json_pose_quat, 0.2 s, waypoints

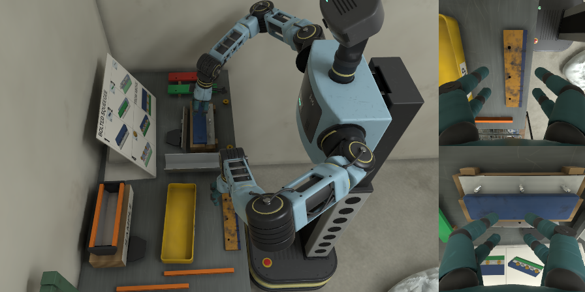R 448 -264 104, 20 0 -98, -2 100 -1, 36, tips 19 -26 131, 19 26 131, -19 26 131, -19 -27 131. L 348 137 97, 1 -1 -100, -100 -1 -1, 66, tips 18 41 131, 19 -41 131, -19 -41 131, -19 41 131. Base. Camera 412 704 1125, -3 -61 -80, -100 4 1
{"right": {"position": [0.448, -0.264, 0.104], "rotation": [0.102, -0.009, 0.995, -0.002], "gripper": 0.036, "thumb": [0.019, -0.026, 0.131], "index": [0.019, 0.026, 0.131], "middle": [-0.019, 0.026, 0.131], "ring": [-0.019, -0.027, 0.131]}, "left": {"position": [0.348, 0.137, 0.097], "rotation": [0.001, 0.710, -0.705, 0.005], "gripper": 0.066, "thumb": [0.018, 0.041, 0.131], "index": [0.019, -0.041, 0.131], "middle": [-0.019, -0.041, 0.131], "ring": [-0.019, 0.041, 0.131]}, "base": [0.000, 0.000, 0.000]}

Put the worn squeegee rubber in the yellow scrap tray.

{"right": {"position": [0.447, -0.264, 0.104], "rotation": [0.102, -0.006, 0.995, -0.001], "ring": [-0.019, -0.026, 0.132]}, "left": {"position": [0.341, 0.174, 0.080], "rotation": [-0.001, 0.709, -0.705, 0.002], "thumb": [0.018, 0.040, 0.131]}}
